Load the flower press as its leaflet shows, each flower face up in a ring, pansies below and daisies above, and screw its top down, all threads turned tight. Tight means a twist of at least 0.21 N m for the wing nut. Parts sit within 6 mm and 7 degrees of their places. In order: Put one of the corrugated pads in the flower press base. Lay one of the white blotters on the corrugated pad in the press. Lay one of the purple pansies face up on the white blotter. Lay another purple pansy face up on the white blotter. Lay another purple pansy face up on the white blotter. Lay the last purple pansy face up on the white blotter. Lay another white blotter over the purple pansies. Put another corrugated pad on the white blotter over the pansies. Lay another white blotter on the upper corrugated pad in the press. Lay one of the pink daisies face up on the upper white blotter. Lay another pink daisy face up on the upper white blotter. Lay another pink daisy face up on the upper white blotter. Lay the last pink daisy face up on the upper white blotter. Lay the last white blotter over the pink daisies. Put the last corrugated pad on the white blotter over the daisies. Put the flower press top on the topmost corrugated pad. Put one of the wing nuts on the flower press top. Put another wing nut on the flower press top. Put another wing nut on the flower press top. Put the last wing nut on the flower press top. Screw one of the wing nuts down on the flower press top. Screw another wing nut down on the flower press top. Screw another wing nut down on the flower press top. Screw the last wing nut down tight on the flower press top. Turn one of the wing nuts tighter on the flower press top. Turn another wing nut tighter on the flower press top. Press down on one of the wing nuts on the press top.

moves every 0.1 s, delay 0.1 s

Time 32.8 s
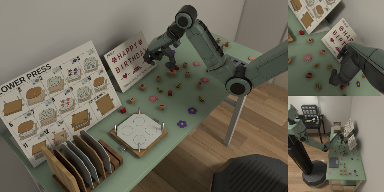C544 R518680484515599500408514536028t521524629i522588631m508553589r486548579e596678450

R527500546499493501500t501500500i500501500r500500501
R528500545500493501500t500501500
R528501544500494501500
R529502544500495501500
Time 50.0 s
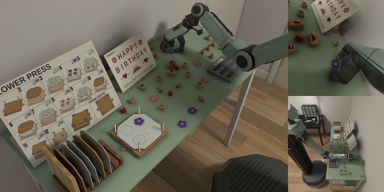C544 R536708548498600505400498494017t522531629i523581630m508553581r486549572e614672483

R500492500
R500488500
R500485500
R500485500
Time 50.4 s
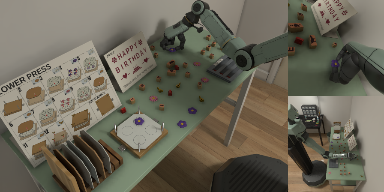C544 R536704548498600505400498494017t522531629i523581630m508553581r486549572e613671483

R500488500
R500492500
R500496500
hold
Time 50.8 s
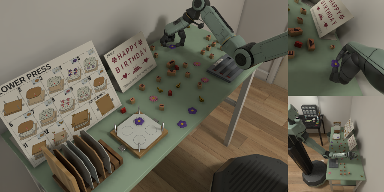C544 R536699548498600505400498494017t522531629i523581630m508553581r486549572e613670484

hold
hold
R500493486499502499500
R499486471498504498500
R498482459498505498500t500502500i500498500r500501500
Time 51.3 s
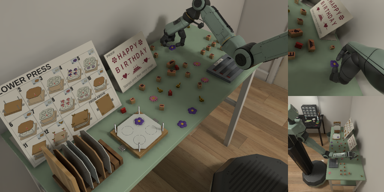C544 R536698546499600504400499495015t522532628i523578630m508553581r486549572e612671483

R496481452498506497500
R494485459498505497500t500502501i500499501m500499508r500499507
R496493480t500504501i500496501
R498499496499500499500t500505501r500499506
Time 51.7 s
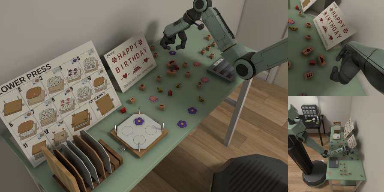C544 R534690527502600502400502504012t522533628i524576630m508553583r486550574e611677474

Ri501495500
Rt500503500i501495500
Rt500502499i501495500
Rt500502499i500495500
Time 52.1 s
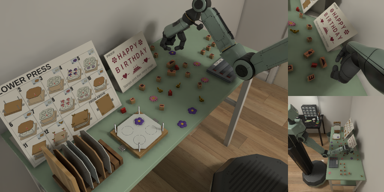C544 R534690526503600501400503504004t522538629i524571630m508552589r486549579e611676474

R500500500t500503500i500495500
Rt500504500i500495500
Rt500504500i501496500
Rt500505500
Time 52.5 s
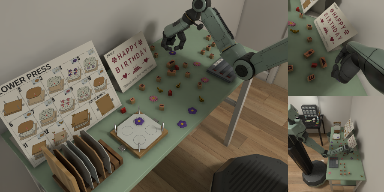C544 R534690526503600501400503504000t522541629i525565631m508552589r486549579e611676474

R501500502t500501500i499506500
R507501509501502501500t500496500i499510500
R513503517501504502500t500491500i498513500
R517506526502505502500t500488501i498512500
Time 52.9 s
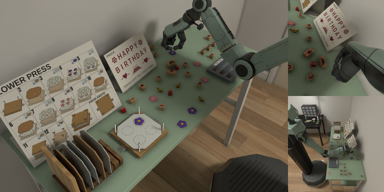C544 R536691529502600502400502506000t522542629i524570631m508552589r486549579e613677474

R519508532502506502500t500488502i498511500
R518509532502506502500t500489501i499511500
R513509527502506501500t500491499i499508500
R504510518
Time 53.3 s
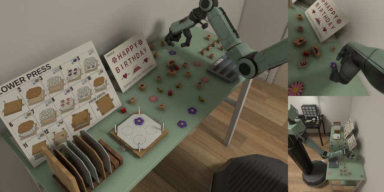C544 R543694542499600504401499514021t522528630i523585631m508552589r486549579e617677478

R496511509
R496507503
hold
R500499500501501501500
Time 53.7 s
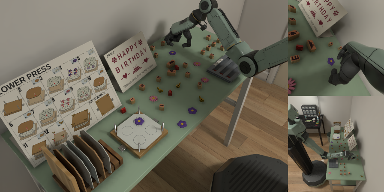C544 R543698546500600505401499516026t522524629i522588631m508552589r486549579e617676478

hold
R500500500500500500500
hold
hold
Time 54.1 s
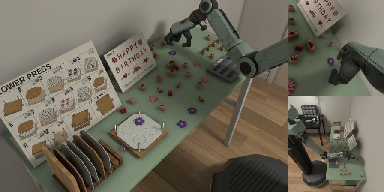C544 R543698546499600506401498517026t522524629i522588631m508552589r486549579e617677478

R499501499
R491505498500498500500
R484511498500497500500
R485516498500497500500
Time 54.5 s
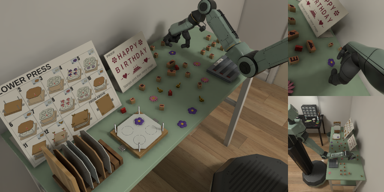C544 R539700545499600505401498514027t522524629i522588631m508552589r486549579e616676478

R490519498
R495518499
R499514500
R500507500
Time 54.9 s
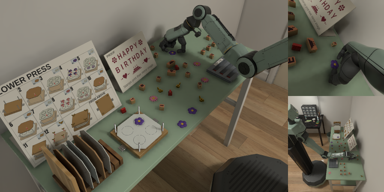C544 R536707545499600505401499513027t522524629i522588631m508552589r486549579e615676477

hold
Ri500501500
hold
Rt500502500i500499500
R500502500t500505500i501496500
hold
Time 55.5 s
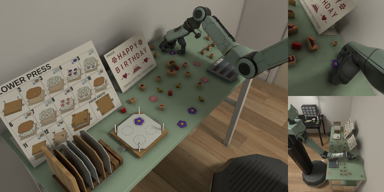C544 R536708545499600505401498513025t522526629i522587630m508552589r486549579e616677477

Rt500504500i500496501
Rt500503500i500496501
Ri500496501
Rt500502500i501495500
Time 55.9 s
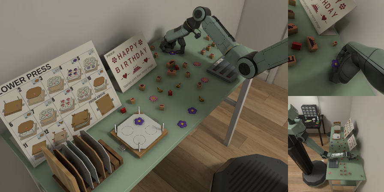C544 R536708545499600505401498513018t522530629i523582630m508552589r486549579e616677477

Rt500502500i501495500
Rt500500499i500499500
Rt500501499i500499499m500500497r500500497
Rt500503499i500497499m500500496
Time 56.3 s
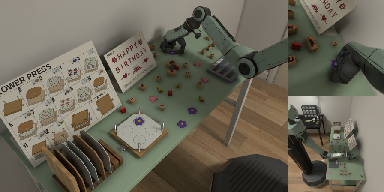C544 R536708545499600505401498513017t522530629i523581630m508552589r486549579e616677477

Rr500500496
Rm500500496r500500497
Rr500500497
hold
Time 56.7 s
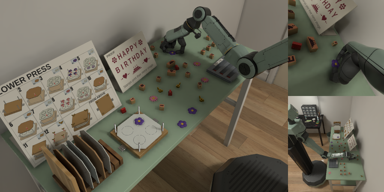C544 R536708545499600505401498513017t522531629i523581630m508552584r486549575e616677477

Rm500501498r500501498
hold
R501499500
R501497500
R500492500
R500488500
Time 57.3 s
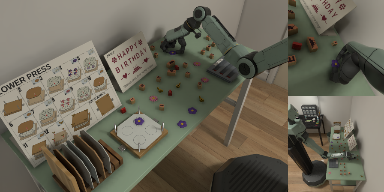C544 R537707545499600505401498513017t522531629i523581631m508553582r486550573e616677477

R500485500
R499485500
R499488500
R500492500
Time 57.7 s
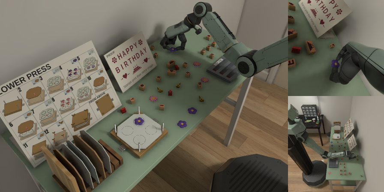C544 R536701545499600506401498513017t522531629i523581631m508553581r486550573e614675478

hold
hold
hold
R499492487499501499500
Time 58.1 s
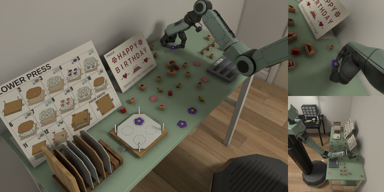C544 R536699545499600505401498513017t522531629i523581631m508553581r486550573e614675478

R498484473498503497500
R496479461497505496500i500498500
R494477455497506495500t500501500i500498500
R493482462497505495500t500502501i500498501m500499508r500499507
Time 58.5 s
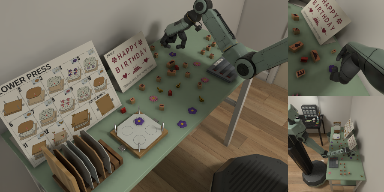C544 R536692532503600502402503518013t522533628i523577630m508553581r486550573e612677472

R495492480t500504501i500496501
Rt500504501i500496501r500499506
Rt500504500i501495500
R500500500500500500500t500503500i501495500
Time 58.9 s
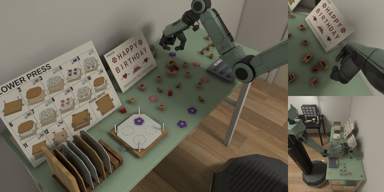C544 R534689525507600500403506522007t522537629i524573631m508552589r486549579e610677471

Rt500503500i501495500
Ri500495500
Rt500503500i500495500
Rt500504500i501495500
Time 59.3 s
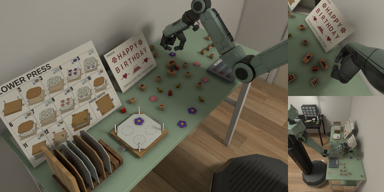C544 R534689524507600500403506522001t522540629i525567631m508552589r486548580e610678471

Rt500505500i501496500
Rt500503500i500500499
R504501505500499501500t500498499i499508499
R510502513501496501500t500493500i498512500
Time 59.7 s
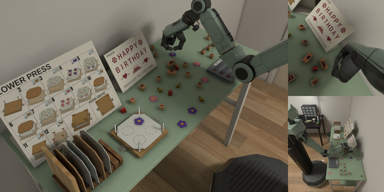C544 R534689524507600500403506522000t522544629i525563631m508552589r486548580e610678471

R515506522501494502500t500490500i498513501
R519510530502493504500t500489501i498512501
R519512532502492504500t500489500i499511500
R516511528502492504500t500490499i499510499
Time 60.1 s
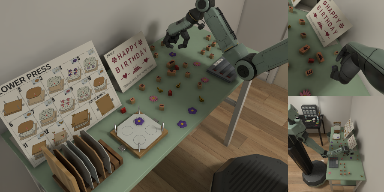C544 R540692534503600503401502514011t522535629i523578631m508552589r486548580e614677475

R508511520502495503500t500493499
R499512512
R495509505
hold
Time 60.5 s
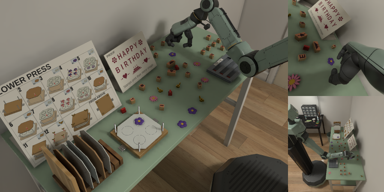C544 R543697543499600505400498506026t522525628i522588630m508552589r486548580e617676479

hold
hold
hold
R498501500500499500500
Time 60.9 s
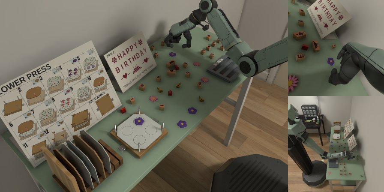C544 R543698543499600505400498506026t522525628i522588630m508552589r486548580e617676478

R491505498
R484510497500500500500
R485516497
R490520498
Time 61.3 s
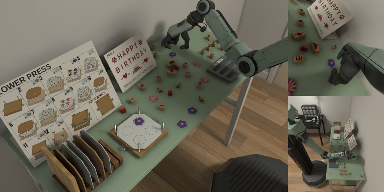C544 R538701542499600505400498505026t522525628i522588630m508552589r486548580e615676478

R496519498
R499514499
R500507500
hold
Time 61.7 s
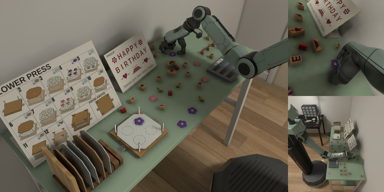C544 R536708542499600505400499505026t522525628i522588630m508552589r486548580e615677476

hold
R500502500t500503500i500497501
Rt500505500i500496501
Ri500496501
Rt500504500i501495500
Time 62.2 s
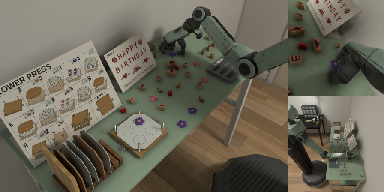C544 R536708542498600505400498505023t522527628i522586630m508552589r486548580e616677476

Ri501495500
hold
Rt500502501i500496501
Rt500499500i500499500
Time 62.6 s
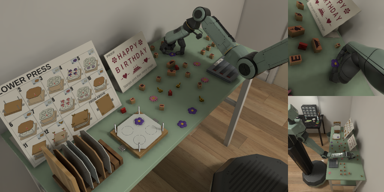C544 R536708542498600505400498505017t522530628i523581630m508552589r486548580e616677476

Rt500500499i500499500m500500497r500500497
Rt500502499i500497499m500499496r500500496
hold
Rm500500496r500500497
Rr500501497
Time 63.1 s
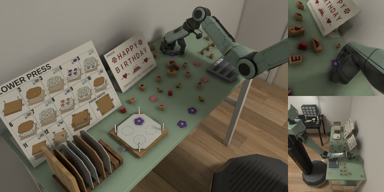C544 R536708542498600505400498505016t522531629i523581630m508551586r486548576e615677476

Rm500500497
Rm500501498r500501498
hold
R500501500
R500499500
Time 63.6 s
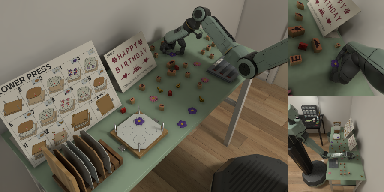C544 R536708542498600505400498505017t522531629i523581630m508553582r486550573e615677476

R500495500
R500490500
R500486500
R500485500
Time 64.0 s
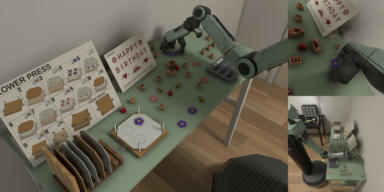C544 R536706542498600505400498505017t522531629i523581630m508553582r486550572e615677477

R500486500
R500490500
R500494500
hold
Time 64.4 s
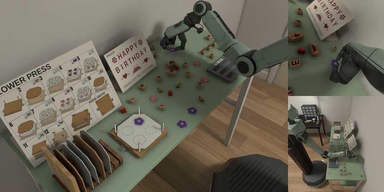C544 R536700542498600505400498505017t522531629i523581630m508553582r486550572e614675478

hold
hold
R500493487499501499500
R499485473498502498500
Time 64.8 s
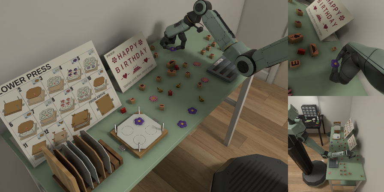C544 R536699541499600505400499506017t522531629i523581630m508553582r486550572e614675478

R496479463498502496500
R494477457497503495500
R489479454497504495500
R484483453497504495500
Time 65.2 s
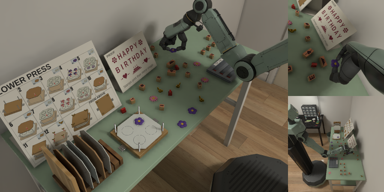C544 R534690524504600502401504510017t522531629i523581630m508553582r486550572e612677473

R479487453497504495500
R476490452498504496500
R476493453499505496500
R476495453499505497500
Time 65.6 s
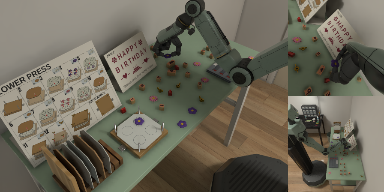C544 R524685501511599498402512517017t522531629i523581630m508553582r486550572e602678462

R476496453499505498500
R476498452500505499500
R476499452500506499500
R477499452500506500500
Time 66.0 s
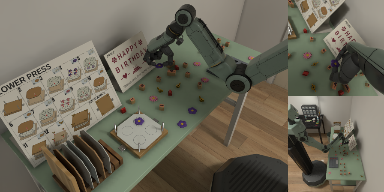C544 R515683482513599497404514524017t522531629i523581630m508553582r486550572e598678454

R478500452501506501500
R479502452501506501500
R479502451501505502500
R479502451502505502500
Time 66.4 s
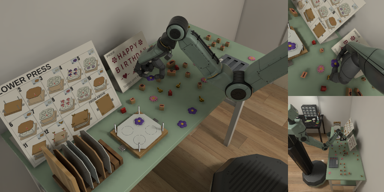C544 R505684461513599497407513534017t522531629i523581630m508553582r486550572e593677443

R480503451502506502500
R480504451501506502500
R480505451501506503500
R481505451502507503500
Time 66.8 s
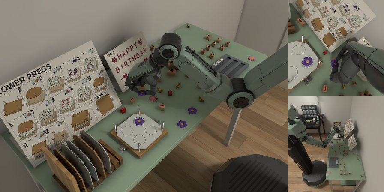C544 R495686437509600499410509543017t522531629i523581630m508553582r486550572e589676428

R482507451502507503500
R482510451502507503500
R482513453503507504500
R484515457503508504500
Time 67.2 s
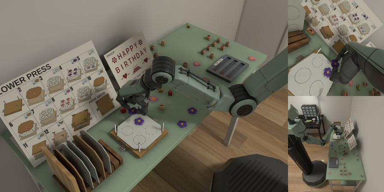C544 R487690415505600502416503553017t522531629i523581630m508553582r486550572e586673415

R490520471503507504500
R495523486502505503500
R499522496
R500515500
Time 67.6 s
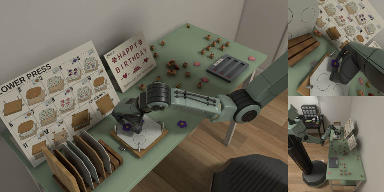C544 R484699407502600505420499560017t522531629i523581630m508553582r486550572e587673410

R501508501
hold
hold
hold
Rt500501500i500498500
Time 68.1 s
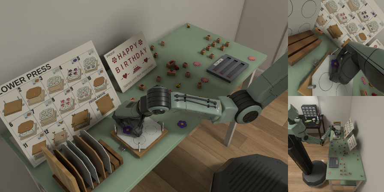C544 R484701407502600505420498560017t522531629i523581630m508553582r486550572e588674411

Rt501500500i500499500
R500500500t500499500i500501500
hold
Rt500498500i500502500
